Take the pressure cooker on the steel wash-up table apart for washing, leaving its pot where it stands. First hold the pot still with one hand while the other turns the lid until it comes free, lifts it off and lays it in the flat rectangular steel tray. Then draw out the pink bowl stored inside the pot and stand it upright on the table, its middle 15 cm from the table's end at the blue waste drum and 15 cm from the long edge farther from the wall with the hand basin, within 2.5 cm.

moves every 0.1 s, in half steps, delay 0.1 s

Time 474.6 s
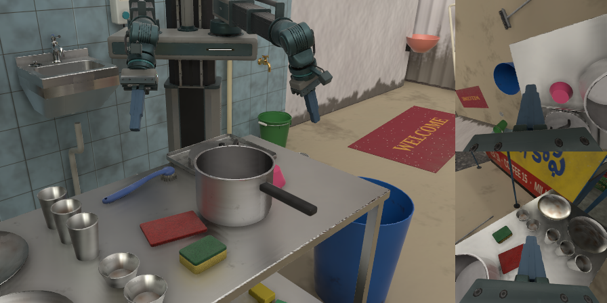C524 R447590482498572431400502505000e443544550 L560602532531592523425538446000e535544542

R519502514504504495540 L491502516498498511500
R536506524508508490540 L486508526497494521500
R552512535510510486540 L483510536496492529500
R560514539513512484540 L478510539495492535500
R564516541515512483540 L476506540494492538500
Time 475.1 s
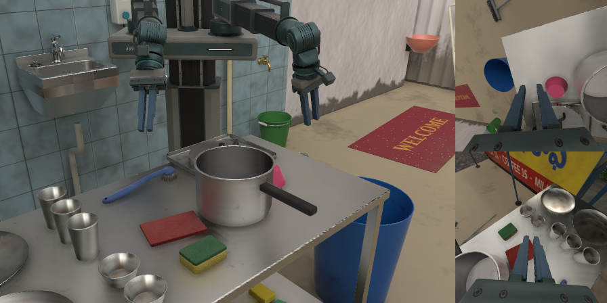C524 R456592487500576436401509511023e450544552 L557605537514597521422524442036e543544549

R565516543516512484540 L474500537494492538500
R562516545514514486535 L476494533491490537500
R562514545515514487500 L479490529490490536500
R562514545515514487500 L479484526489492537500
R562512545515516487500 L480478523489492537500
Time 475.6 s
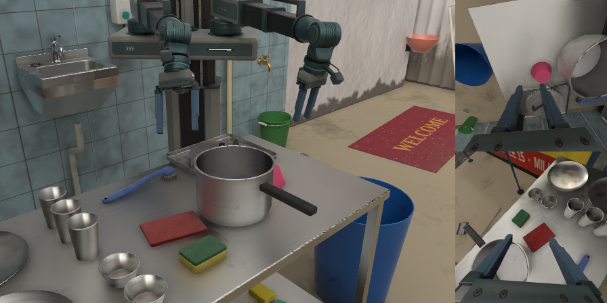C524 R473597498504585447405520525080e464544556 L551605546479597513424493435036e556544562

R560512546515516487500 L483472521489492537500
R561512548517514489500 L486466519489492537500
R560512549518516490500 L490462517487492535500
R560510549518516490500 L493458514485492534500
R560508549518516490500 L495454513484492533500
